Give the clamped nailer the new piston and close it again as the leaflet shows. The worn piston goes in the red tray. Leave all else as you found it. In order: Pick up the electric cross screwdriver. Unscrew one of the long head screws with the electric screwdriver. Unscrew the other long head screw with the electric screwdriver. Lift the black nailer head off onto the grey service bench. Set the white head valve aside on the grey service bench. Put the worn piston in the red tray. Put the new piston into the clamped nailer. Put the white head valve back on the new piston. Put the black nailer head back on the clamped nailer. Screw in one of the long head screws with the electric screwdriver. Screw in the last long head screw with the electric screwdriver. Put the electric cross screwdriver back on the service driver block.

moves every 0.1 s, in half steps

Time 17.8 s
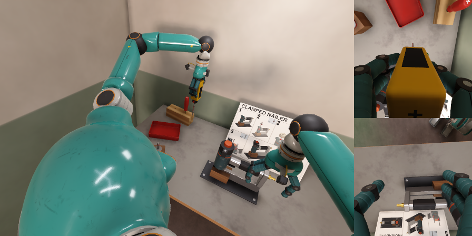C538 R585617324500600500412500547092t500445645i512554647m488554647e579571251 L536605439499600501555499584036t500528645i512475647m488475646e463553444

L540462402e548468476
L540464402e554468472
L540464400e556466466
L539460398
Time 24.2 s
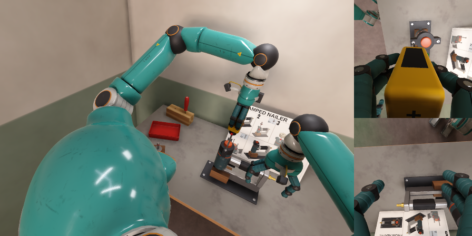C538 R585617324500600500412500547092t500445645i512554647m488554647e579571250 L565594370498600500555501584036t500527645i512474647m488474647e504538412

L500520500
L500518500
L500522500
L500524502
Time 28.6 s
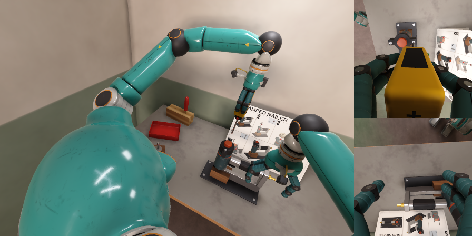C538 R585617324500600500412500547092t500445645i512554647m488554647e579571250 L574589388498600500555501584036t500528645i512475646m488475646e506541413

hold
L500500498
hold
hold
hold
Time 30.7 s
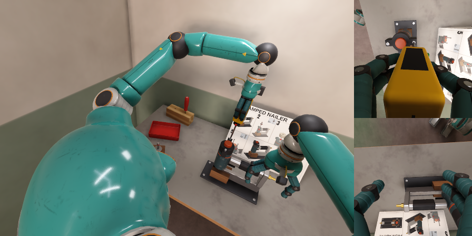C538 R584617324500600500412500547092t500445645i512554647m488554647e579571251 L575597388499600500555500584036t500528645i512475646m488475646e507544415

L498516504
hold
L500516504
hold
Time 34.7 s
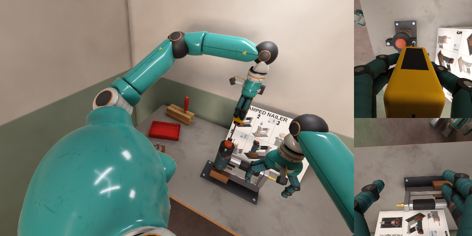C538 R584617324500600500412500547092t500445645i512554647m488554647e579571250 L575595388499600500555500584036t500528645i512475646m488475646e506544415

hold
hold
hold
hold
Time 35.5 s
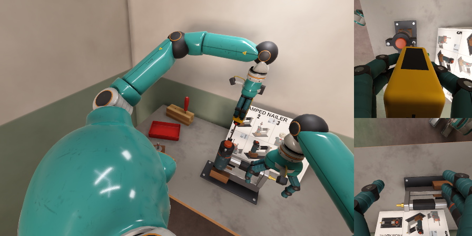C538 R584617324500600500412500547092t500445645i512554647m488554647e579571250 L575595388499600500555500584036t500528645i512475646m488475646e506544415

hold
hold
hold
hold
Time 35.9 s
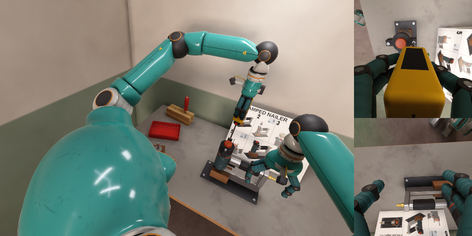C538 R584617324500600500412500547092t500445645i512554647m488554647e579571250 L575595388499600500555500584036t500528645i512475646m488475646e506544415

hold
hold
hold
hold
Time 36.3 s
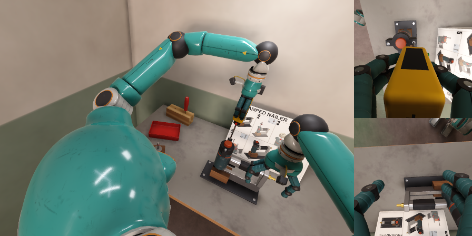C538 R584617324500600500412500547092t500445645i512554647m488554647e579571250 L575595388499600500555500584036t500528645i512475646m488475646e506544415

hold
hold
hold
hold
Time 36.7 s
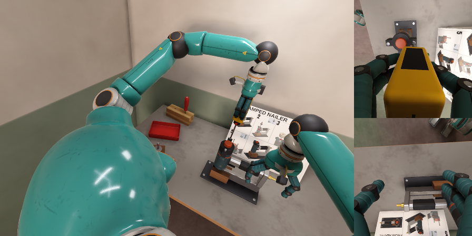C538 R584617324500600500412500547092t500445645i512554647m488554647e579571250 L575595388499600500555500584036t500528645i512475646m488475646e506544415

hold
hold
hold
hold
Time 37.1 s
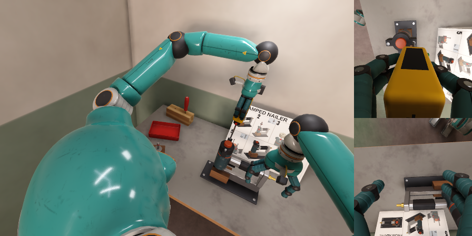C538 R584617324500600500412500547092t500445645i512554647m488554647e579571250 L575595388499600500555500584036t500528645i512475646m488475646e506544415

hold
hold
hold
hold
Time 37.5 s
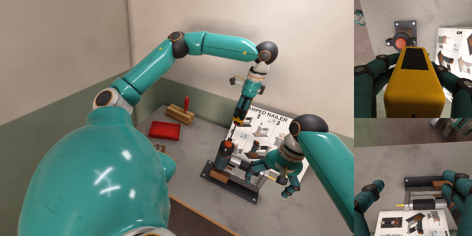C538 R584617324500600500412500547092t500445645i512554647m488554647e579571250 L575595388499600500555500584036t500528645i512475646m488475646e506544415

hold
hold
hold
L500494504
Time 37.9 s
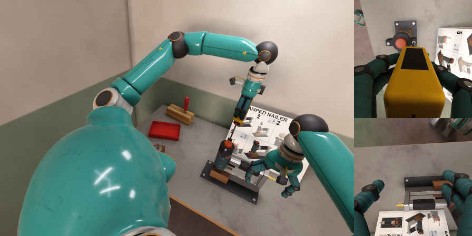C538 R584617324500600500412500547092t500445645i512554647m488554647e579571250 L575595388499600500555500584036t500528645i512475646m488475646e506544415

L498474506
L488456518
R498500502 L474448536
R494502516 L458458562
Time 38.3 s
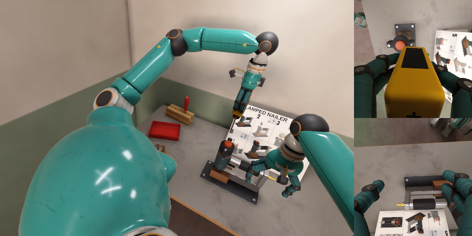C538 R585617324500600500412500547092t500445645i512554647m488554647e579571251 L573589391499600500555501584036t500528645i512475647m488475647e503541416

R490506536 L448470580e442488544
R484508564 L444476588
R478510584 L444476588
R476510592e500498592 L444478586
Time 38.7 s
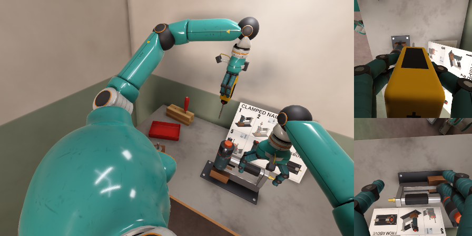C538 R581618336500600500412500547092t500445645i512554647m488554647e581572263 L560582410499600500555501584036t500528645i512475647m488475647e490540426

R476508594e494496592 L442476588
R474508594e488500592 L442476588
R474510594e482504594 L442478586
R476510594e476504592 L446478582
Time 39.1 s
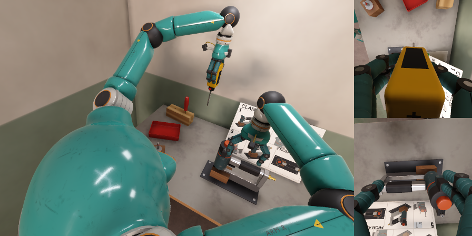C538 R576620357500600500412500547092t500445645i512554647m488554647e578571283 L548577428499600500555501584036t500528645i512475647m488475647e478542433

R476510592e470504590 L452482574
R478510586e468506584 L464486556
R480506578e466504576 L476490534
R486506556e472504556 L490496514
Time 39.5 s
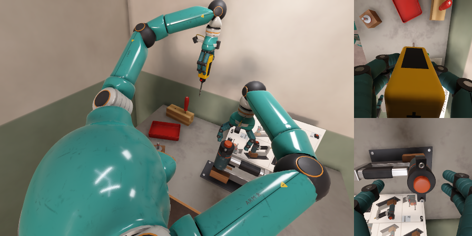C538 R571621376500600499412500547092t500445645i512554647m488554647e571572302 L540574441499600500555501584036t500528645i512475647m488475647e471543437

R490502534
R496502514
hold
hold
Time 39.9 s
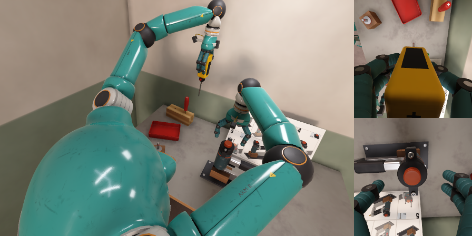C538 R570622380500600500412500547092t500445645i512554647m488554647e568572306 L539574441499600500555501584036t500528645i512475647m488475647e471543437

L500498500
R500504500t500506500i500497500m500497500
R502516500t500507500i500496500m500496500
R504532502
R502546500t500502500i500496500m500496500
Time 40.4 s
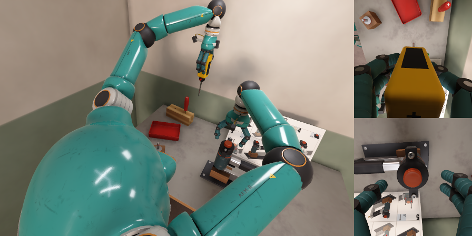C538 R570625380500600500412500547083t500451645i512551647m488551647e569574306 L539574441499600500555501584036t500528645i512475647m488475647e471543437

R500550500i500496500m500496500
R500542500i500496500m500496500
R500528500t500502500i500496500m500496500 L500498500
R498514500t500503500i500496500m500496500
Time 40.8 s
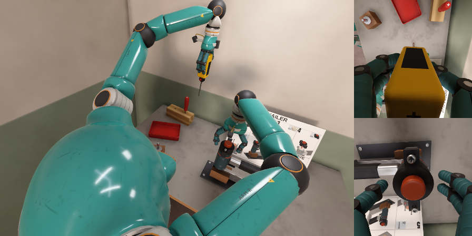C538 R570634380500600500412500547079t500451645i512547647m488547647e570579306 L539574441499600500555501584036t500528645i512475647m488475647e471543437

Rt500503500i500496500m500496500
R500500500t500503500i500496500m500496500
Rt500503500i500495500m500495500
Rt500503500i500495500m500495500
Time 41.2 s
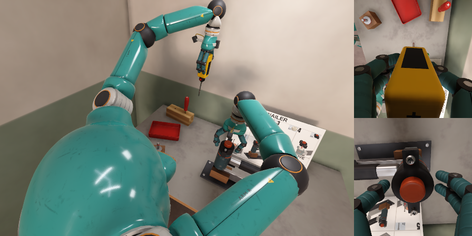C538 R570634381500600500412500547071t500455645i512542647m488542647e570580306 L539574441499600500555501584036t500528645i512475647m488475647e471543437

Rt500505500i500495500m500495500
Rt500505500i500495500m500495500
Rt500505500i500495500m500495500
Rt500505500i500495500m500495500
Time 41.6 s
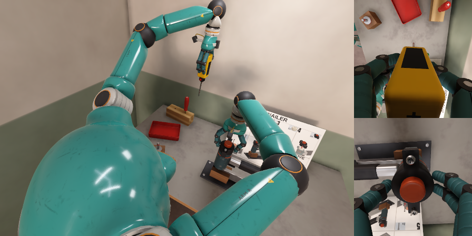C538 R570634381500600500412500547061t500459645i512537647m488537647e570580306 L540574441499600500555501584036t500528645i512475647m488475647e471543437

Rt500505500i500495500m500495500
Rt500499500i500499500m500495500
Rt500505499i500496499m500496499
Rt500515498i500489498m500489498
Rt500525494i500482496m500484496
Rt500526494i500481496m500482496
Rt500526493i500480495m500480495
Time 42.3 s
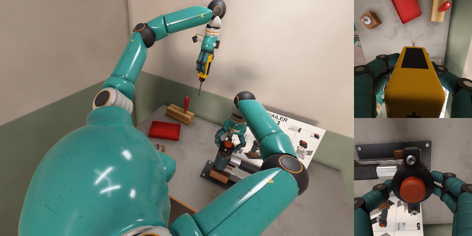C538 R570634381500600500412500547053t500463645i512534647m488533647e570580306 L540574441499600500555501584036t500528645i512475647m488475647e471543437

hold
Ri500479495
hold
R500498498
R500490500
R500478500
R500466500
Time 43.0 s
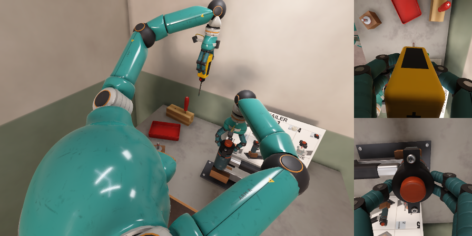C538 R570632381500600500412500547053t500463645i512534647m488533647e569579306 L540574441499600500555501584036t500528645i512475647m488475647e471543437

R500458498e496470500
R498450496
R494450488
R480470464
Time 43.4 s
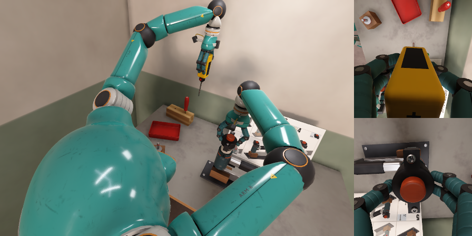C538 R570624380500600500412500547053t500463645i512534647m488533647e569573305 L540574441499600500555501584036t500528645i512475647m488475647e471543437

R466492438
R458506416
R452514408
R452536414e528510428
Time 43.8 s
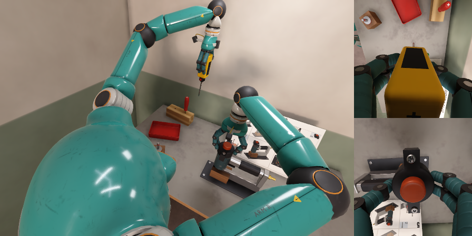C538 R561623363501600501412500547053t500463645i512534647m488533647e576573290 L540574441499600500555501584036t500528645i512475647m488475647e471543437

R460558428
R472582450
R484600472
R494606490
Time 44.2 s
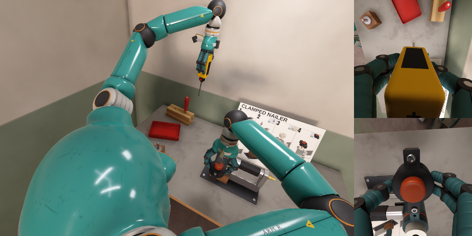C538 R555639352500600500412500547053t500463645i512534647m488533647e580580282 L540574441499600500555501584036t500528645i512475647m488475647e471543437

R496608498
R498608500e500558504
R498608498e498556504
R500602498e496556504
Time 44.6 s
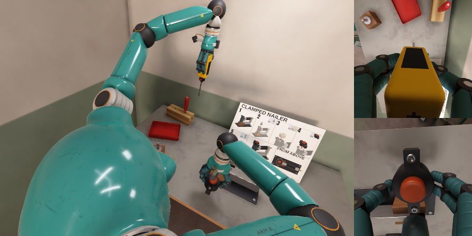C538 R555663352500600500412500547053t500463645i512534647m488533647e580593283 L539574441499600500555501584036t500528645i512475647m488475647e471543437

R498592498e494554504
R500570500e494542504
R498546500e494528502
R500530500e496518500
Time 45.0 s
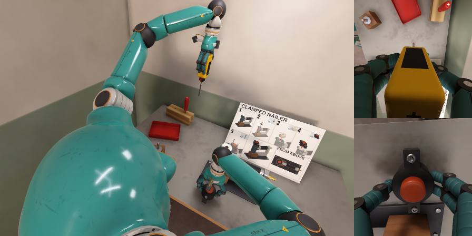C538 R555679352500600500412500547053t500463645i512534647m488533647e579603284 L540574441499600500555501584036t500528645i512475647m488475647e471543437

R500522500e498512500
hold
hold
R500500500
